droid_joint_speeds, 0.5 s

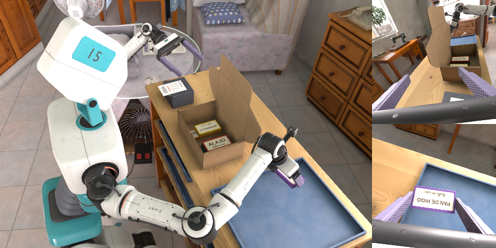R joints 102 50 -82 74 -95 79 14, 655 -336 938, 50 9 -86, 19 -98 1, 109. L joints 52 57 -13 92 -64 77 -45, 534 253 1038, 42 -85 -32, -91 -40 -12, 128. Torso joints 193. Base. Camera 66 -832 1856, 27 65 -71, 92 -38 0

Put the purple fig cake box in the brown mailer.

[0.23, 0.49, 0.00, 1.04, 0.07, 0.26, 0.66, 0.22, 0.48, -0.10, -0.39, -0.09, -0.43, 0.07, 0.61, 0.00, -0.001, 0.000, 0.000, 0.000]
